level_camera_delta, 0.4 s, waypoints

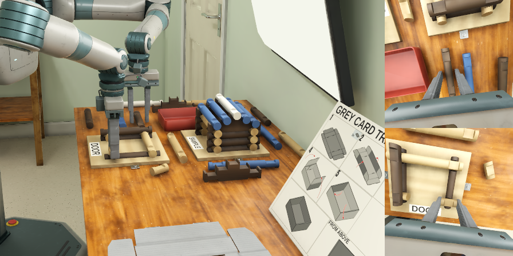R -210 586 1470, 0 100 -1, 22 0 -98, 47. L -168 600 1803, 0 100 0, -98 0 -20, 40. Base. Camera 620, 1 33 94, 100 -2 0

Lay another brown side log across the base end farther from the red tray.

R500504500500500500511 L500501500500500500460 B500500500
